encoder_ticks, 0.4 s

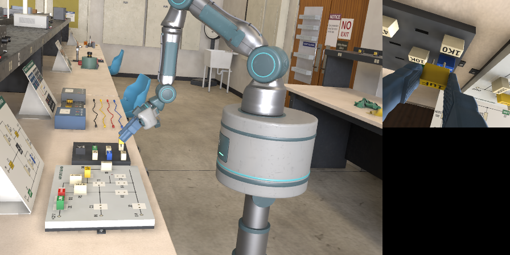R joints 33 53 125 -40 -38 1, 523 -203 111, 63 7 -77, -10 99 0, 37. Torso joints 422. Base. Camera 498 1468 597, -14 -96 -24, -99 12 9
2423,2655,3473,1596,1612,2063,37,422,0,0,2048

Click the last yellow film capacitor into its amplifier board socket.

2225,2632,3553,1819,1560,2027,27,422,0,0,2048
